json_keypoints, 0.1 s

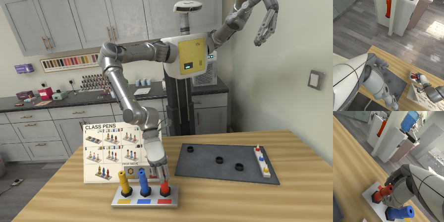R 638 -543 111, -2 0 -100, 96 -27 -2, 29, tips 15 28 134, 26 73 135, 7 73 135, -11 45 68. L 694 -203 586, -43 -54 -73, -79 -17 59, 104, tips 9 10 133, 25 -112 135, 6 -113 135, -11 -113 131. Base. Camera 1109 -708 593, -83 38 -40, 46 88 -12
{"right": {"points": [639.8, -543.0, 231.5, 614.4, -536.4, 111.9, 661.4, -549.7, 111.1], "thumb": [14.9, 28.2, 133.8], "index": [26.0, 73.1, 135.1], "middle": [6.6, 73.5, 134.9], "ring": [-10.6, 44.8, 67.7]}, "left": {"points": [745.1, -139.1, 673.2, 645.1, -214.0, 622.0, 743.0, -193.0, 549.4], "thumb": [8.8, 9.9, 133.1], "index": [24.9, -112.5, 134.8], "middle": [6.5, -112.5, 135.3], "ring": [-11.4, -113.2, 131.3]}, "base": [0.0, 0.0, 0.000]}

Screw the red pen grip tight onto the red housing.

{"right": {"points": [641.2, -546.0, 232.9, 617.7, -541.0, 112.8, 665.4, -551.0, 113.0], "thumb": [15.1, 28.6, 133.8], "index": [26.0, 72.8, 135.2], "middle": [6.6, 72.9, 134.8], "ring": [-10.7, 43.4, 69.7]}, "left": {"points": [744.8, -139.9, 673.4, 644.8, -214.7, 622.2, 742.7, -193.7, 549.7]}}
